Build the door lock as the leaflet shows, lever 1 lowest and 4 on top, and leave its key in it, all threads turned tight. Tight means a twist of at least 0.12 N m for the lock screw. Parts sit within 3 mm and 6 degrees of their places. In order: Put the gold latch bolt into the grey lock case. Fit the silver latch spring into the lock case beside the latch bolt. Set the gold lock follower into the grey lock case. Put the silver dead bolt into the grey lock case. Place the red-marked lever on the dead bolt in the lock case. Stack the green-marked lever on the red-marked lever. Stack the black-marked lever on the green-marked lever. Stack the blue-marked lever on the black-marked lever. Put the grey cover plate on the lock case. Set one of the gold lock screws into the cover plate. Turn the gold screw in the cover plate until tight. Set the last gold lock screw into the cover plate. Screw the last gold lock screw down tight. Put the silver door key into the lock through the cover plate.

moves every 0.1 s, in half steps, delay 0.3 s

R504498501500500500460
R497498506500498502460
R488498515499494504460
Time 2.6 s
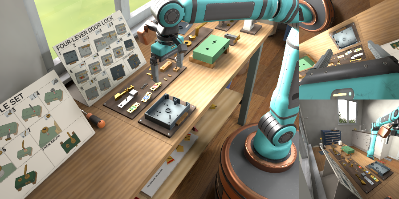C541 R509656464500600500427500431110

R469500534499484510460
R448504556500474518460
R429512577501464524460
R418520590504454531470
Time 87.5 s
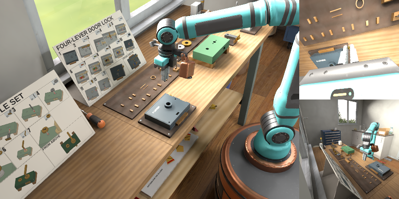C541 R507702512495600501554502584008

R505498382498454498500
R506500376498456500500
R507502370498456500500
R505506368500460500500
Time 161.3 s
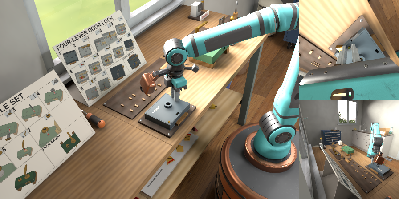C541 R517711494500600500550500413016

R502496500500362502500
R504496499500364500500
R504496501500364500500
R502498500500364500500
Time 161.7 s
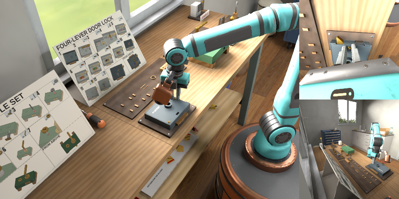C541 R517711494500600500597500476016

R502498500500364500484
R502498500500420500500
R502498498500506498500
R502498498500586498500
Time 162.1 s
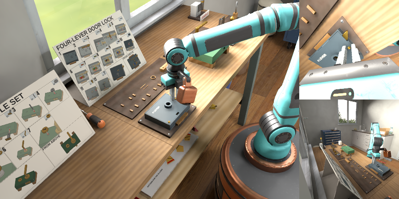C541 R517711494499600500584501554016

R502498500500626500500
R502498500500636500500
R502498500500638502500
R502498498500638502500
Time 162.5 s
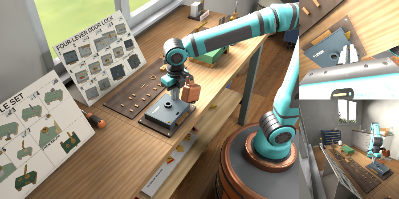C541 R517711494501600500586499552008

R502498498500638502500
R502498500500638502500
R502498500500638500500
R502498500500636500500
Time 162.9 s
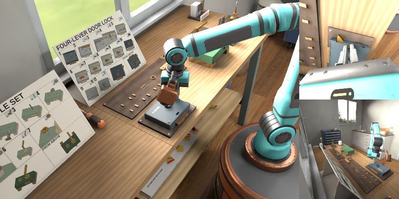C541 R517711494500600500596500473008

R502498500500636500500
R502498500502636500500
R504498501502638500500
R502498500502638500500
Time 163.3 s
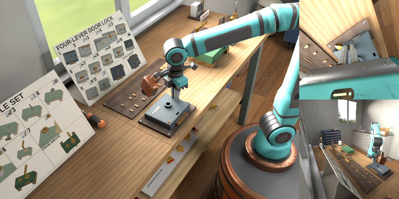C541 R517711494500600499547499412008

R502498500500638500500
R502498500500636500500
R502498500500636500500
R502498500502636498500
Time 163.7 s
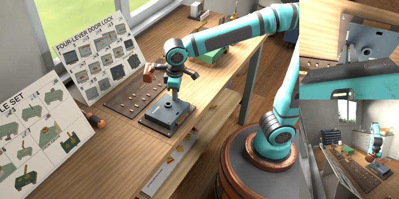C541 R517711494500600499469499405008

R502498498500638498500
R502498498500638498500
R502498498500638500500
R502498498500636500500
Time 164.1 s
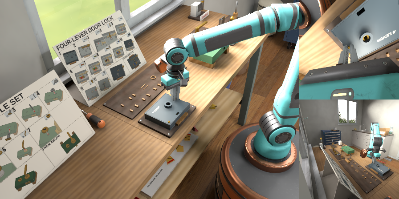C541 R517711494500600500410500456008

R502498500500636500500
R502498500500638500500
R502498500500638500500
R502498500500624500500
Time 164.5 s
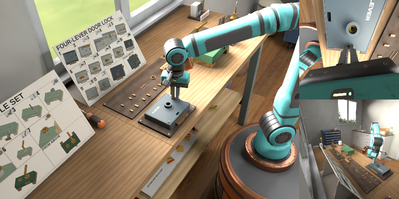C541 R517711494500600500406500535008

R502498500498584500500
hold
hold
R502498500
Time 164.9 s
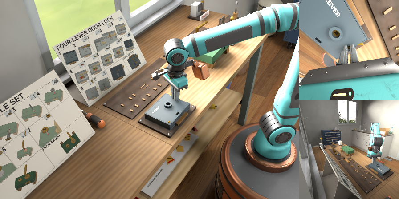C541 R517711494500600500462500592008

hold
R502498500502500500510
R502498500502500500508
hold
hold
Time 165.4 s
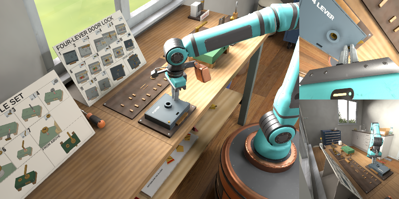C541 R517711494500600499467501594008

R502492500
R504478503500498500500
R504462513500494502500
R505446539499488504500
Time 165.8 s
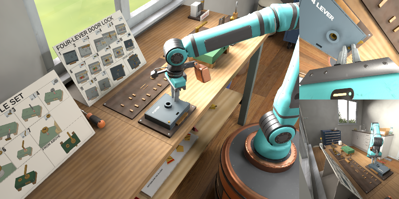C541 R517711494500600500467500594016

R507440570501482506500
R509444600503476508500
R511454616504472513506
R510462624506468517500
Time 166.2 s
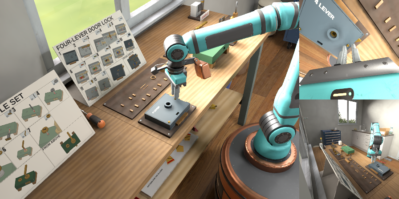C541 R517706496499600500464500593016

R510470626506466517500
R509474628506464515500
R513478629507464509500
R515482631506466501500
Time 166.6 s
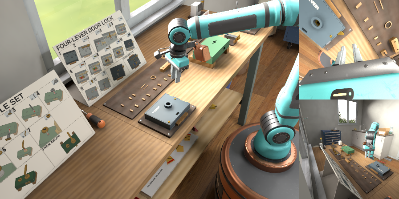C541 R518698514493600501450496586022

R517488629505468493500
R516494625504472484500
R515500613503476480500
R515508589500480482500
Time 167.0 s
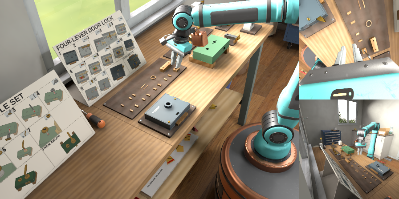C541 R520694535486599501433490574022

R512512562500486484500
R510514532
R504512513
hold
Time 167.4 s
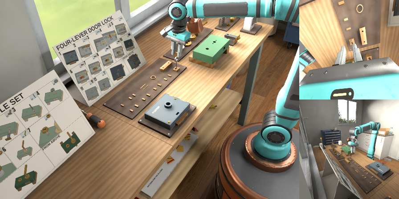C541 R522694555496600500422497563022

R502502500500500500500
hold
hold
hold
